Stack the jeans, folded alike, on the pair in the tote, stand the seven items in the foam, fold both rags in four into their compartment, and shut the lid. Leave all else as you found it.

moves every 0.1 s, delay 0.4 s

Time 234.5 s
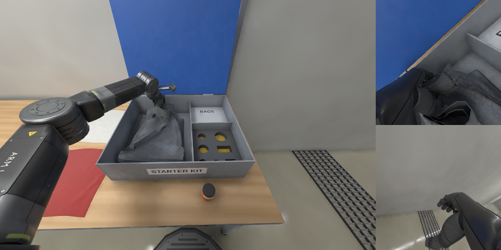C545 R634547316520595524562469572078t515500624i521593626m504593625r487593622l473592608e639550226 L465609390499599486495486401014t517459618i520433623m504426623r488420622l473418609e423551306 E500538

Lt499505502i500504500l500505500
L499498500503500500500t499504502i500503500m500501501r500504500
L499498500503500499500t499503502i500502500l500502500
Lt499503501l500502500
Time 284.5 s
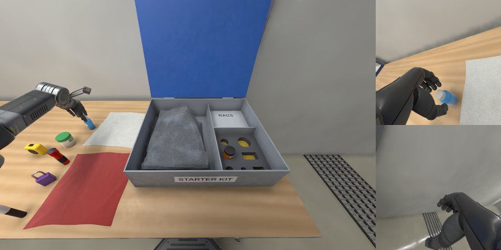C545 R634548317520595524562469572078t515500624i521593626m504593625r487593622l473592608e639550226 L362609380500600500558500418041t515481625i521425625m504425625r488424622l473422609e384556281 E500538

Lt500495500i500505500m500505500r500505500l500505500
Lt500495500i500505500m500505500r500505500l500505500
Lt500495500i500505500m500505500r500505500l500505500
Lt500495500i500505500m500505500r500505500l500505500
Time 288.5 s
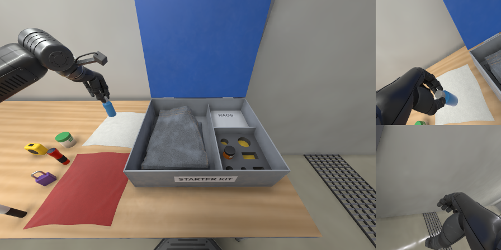C545 R634548317520595524562469572078t515500624i521593626m504593625r487593622l473592608e639550226 L419568360500600499516499401014t515467624i521438625m504439625r488444622l473441609e379541273 E500538

L545498492500511499500
L544499493500511499500
L544499493500511500500
L545499493500511500500
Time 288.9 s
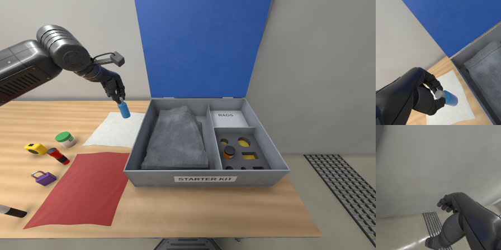C545 R634548317520595524562469572078t515500624i521593626m504593625r487593622l473592608e639549226 L437566356499600500502500400014t515467624i521438625m504439625r488444622l473441609e382538277 E500538

L544499493500510500500e520495517
L544499493500510499500e521493516
L544499493500511499500
L543499493500511499500
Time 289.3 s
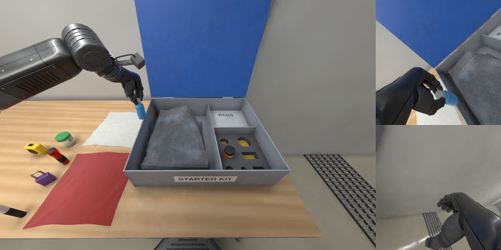C545 R634547317520595524562469572078t515500624i521593626m504593625r487593622l473592608e639550226 L453566353499600500488500401014t515467624i521438625m504439625r488444622l473441609e389536283 E500538

L543499493500511500500
L544499493500510500500
L544499492500511500500e529495516
L544499493500511499500e529495514
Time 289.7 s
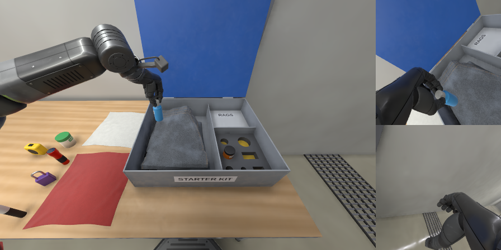C545 R634548317520595524562469572078t515500624i521593626m504593625r487593622l473592608e639550226 L474566351500600500472500404014t515467624i521438625m504439625r488444622l473441609e397534290 E500538

L544499493500511499500e530496513
L543499493500510500500
L545500493501509500500
L548501493501509499500
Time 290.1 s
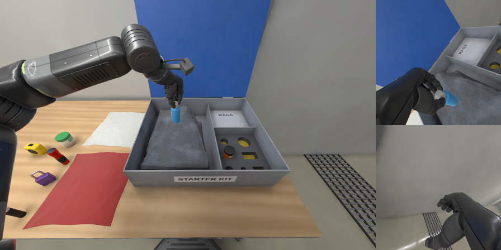C545 R634548317520595524562469572078t515500624i521593626m504593625r487593622l473592608e639550226 L490566348499600499459499409014t515467624i521438625m504439625r488444622l473441609e408533297 E500538

L550504493500508499500
L552506494500508500500e546499509
L551509494500508500500
L547510495501508499500
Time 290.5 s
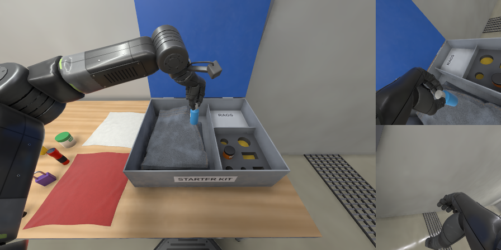C545 R634548317520595524562469572078t515500624i521593626m504593625r487593622l473592608e639550226 L509566346499600500446499416014t515467624i521438625m504439625r488444622l473441609e421532302 E500538

L538512496501508499500
L527515497500507499500
L517522498500505499500
L509529499
